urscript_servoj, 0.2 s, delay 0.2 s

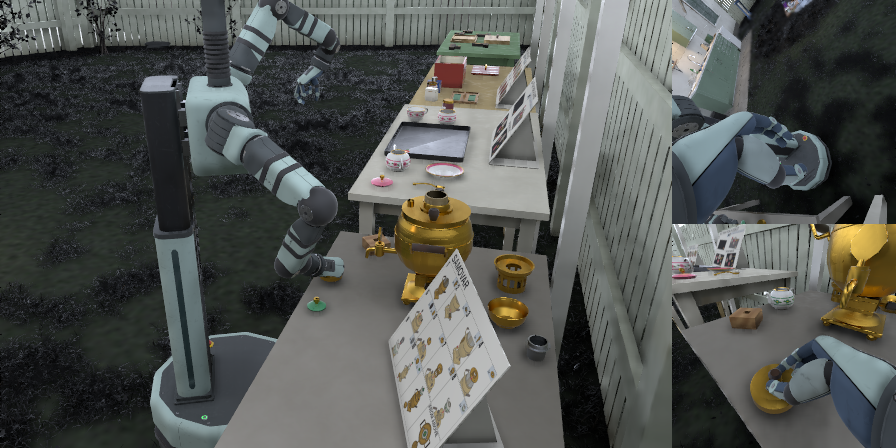R joints 64 44 21 108 -62 22 -58, 334 -136 712, 6 74 -67, 100 -9 -1, 5, tips 13 27 104, 13 51 105, 6 37 58, -8 34 52. L joints 153 9 -24 99 37 -77 122, 350 429 1076, 13 0 -99, 99 5 13, 35, tips 13 -15 104, 20 -63 105, 6 -63 106, -8 -33 55. Torso joints 732. Base. Camera 90 -1658 1611, 15 89 -44, 99 -17 0
servoj([1.1193, 0.7597, 0.3629, 1.8824, -1.0855, 0.3844, -1.0174]) # right
rq_move(239) # right
set_thumb([0.013, 0.027, 0.104]) # right
set_index([0.013, 0.051, 0.105]) # right
set_middle([0.006, 0.037, 0.058]) # right
set_ring([-0.008, 0.034, 0.052]) # right
servoj([2.6693, 0.1586, -0.4202, 1.7318, 0.6411, -1.3451, 2.1349]) # left
rq_move(143) # left
set_thumb([0.013, -0.015, 0.104]) # left
set_index([0.020, -0.063, 0.105]) # left
set_middle([0.006, -0.063, 0.106]) # left
set_ring([-0.008, -0.033, 0.055]) # left
set_torso([0.732])
set_base([0.000, 0.000, 0.0000])

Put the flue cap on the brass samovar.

servoj([1.1887, 0.7952, 0.3334, 1.9742, -1.0761, 0.3919, -1.0535]) # right
rq_move(255) # right
set_thumb([0.015, 0.045, 0.097]) # right
set_index([0.016, 0.034, 0.098]) # right
set_middle([0.006, 0.037, 0.055]) # right
set_ring([-0.008, 0.034, 0.049]) # right
set_ring([-0.008, -0.034, 0.054]) # left
set_base([0.000, 0.000, -0.0002])
